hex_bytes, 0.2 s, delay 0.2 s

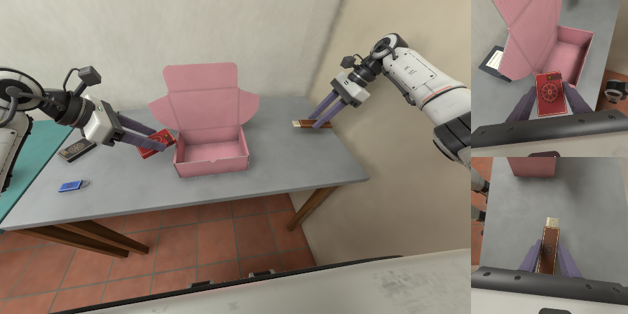R 305 378 492, -42 91 0, 0 0 100, 41. L -241 333 344, 45 81 38, 62 2 -78, 67. Base. Camera 465, 0 77 64, 100 0 0

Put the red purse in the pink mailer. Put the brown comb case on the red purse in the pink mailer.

800800800800800800C238D78DC7FB8DE82D67185F800800800
